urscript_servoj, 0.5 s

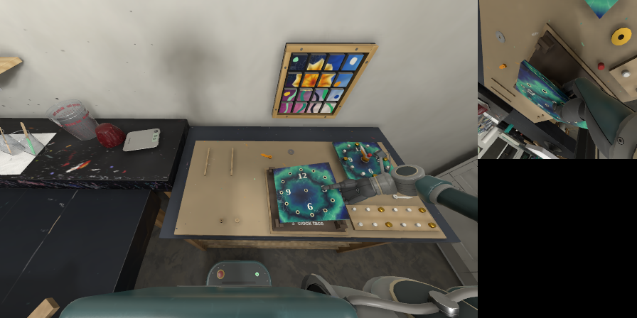R joints 41 87 -76 91 147 -62 57, 378 -317 910, -1 100 -4, 12 -4 -99, 5, tips 16 51 121, 20 72 125, 4 71 124, -13 69 121, -27 69 109. Torso joints 729. Base. Head 0 54. Camera 125 -6 1441, 59 0 -81, 0 -100 0
servoj([0.7164, 1.5210, -1.3232, 1.5864, 2.5576, -1.0882, 0.9966])
rq_move(241)
set_thumb([0.016, 0.051, 0.121])
set_index([0.020, 0.072, 0.125])
set_middle([0.004, 0.071, 0.124])
set_ring([-0.013, 0.069, 0.121])
set_little([-0.027, 0.069, 0.109])
set_torso([0.729])
set_base([0.000, 0.000, 0.0000])
set_head([0.0015, 0.9424])

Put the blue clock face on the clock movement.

servoj([0.7057, 1.5065, -1.3284, 1.5673, 2.5664, -1.0857, 0.9777])
rq_move(255)
set_thumb([0.017, 0.076, 0.106])
set_index([0.020, 0.052, 0.120])
set_middle([0.004, 0.062, 0.122])
set_ring([-0.013, 0.068, 0.121])
set_head([0.0013, 0.9407])
